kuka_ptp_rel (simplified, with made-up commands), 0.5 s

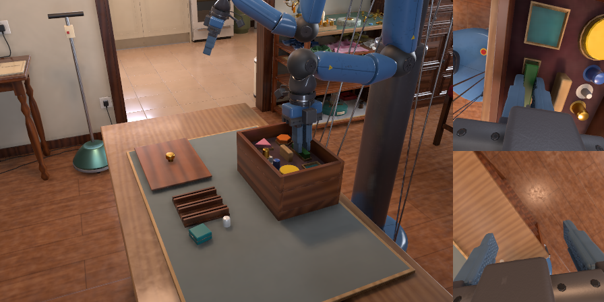R joints 18 2 121 0 -103 0, 471 -343 1022, 32 -11 -94, -31 -95 0, 94. L joints 12 -14 117 -8 -103 86, 336 298 909, -2 13 -99, 99 17 0, 15. Torso joints 792. Base. Camera 726 1176 1436, -18 -85 -50, -98 21 -2

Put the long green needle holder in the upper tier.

L: PTP_REL {A1 -0.06, A2 0.03, A3 -0.92, A4 -0.05, A5 0.89, A6 0.18}
L: GRIP(29.9)
